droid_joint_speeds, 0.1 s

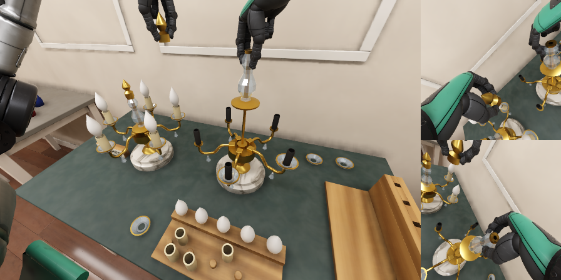R joints 127 7 -91 68 98 -69 29, 560 117 407, 1 1 -100, 82 58 2, 25, tips 15 28 124, 24 68 125, 6 68 125, -10 42 56, -22 42 51. L joints 105 55 -48 84 78 -102 13, 541 326 463, 0 0 -100, -98 21 0, 19, tips 15 -30 124, 24 -64 125, 6 -63 125, -10 -43 56, -22 -42 51. Torso joints 220. Base. Head 23 32. Camera 151 35 519, 69 33 -64, 38 -92 -6

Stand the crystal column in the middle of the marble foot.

[-0.04, 0.01, -0.02, 0.04, -0.04, 0.04, 0.03, 0.89, 0.000, 0.000, 0.000, 0.000, 0.000, 0.000, 0.000, 0.000, 0.000, 0.000, 0.000, 0.000, 0.000, 0.000, 0.000, 0.00, 0.00, 0.00, 0.00, 0.00, 0.00, 0.00, 0.96, 0.000, 0.000, 0.000, 0.000, 0.000, 0.000, 0.000, 0.000, 0.000, 0.000, 0.000, 0.000, 0.000, 0.000, 0.000, 0.000, 0.000, 0.000, 0.00, 0.00, 0.00]
